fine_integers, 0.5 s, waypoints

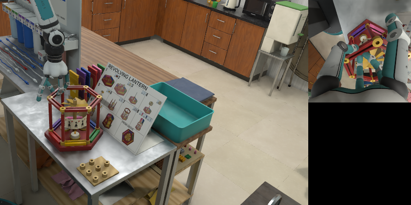R 418 -120 1016, 1 -3 -100, 44 -90 3, 17, tips 0 -17 146, 90 -29 145, 9 13 145, -9 13 146, -89 -29 145. Base. Camera -258 -1159 1715, 70 51 -50, 65 -75 14
41771,-11994,101607,30351,6969,15,1657,0,-1727,14573,8979,-2915,14474,867,1326,14541,-858,1321,14571,-8945,-2937,14507,0,0,0

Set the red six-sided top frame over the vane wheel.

41796,-12023,100157,30337,6971,14,159,0,727,12948,9015,-2931,14475,1061,-779,13439,-1065,-788,13471,-9054,-2951,14422,-17,-29,0
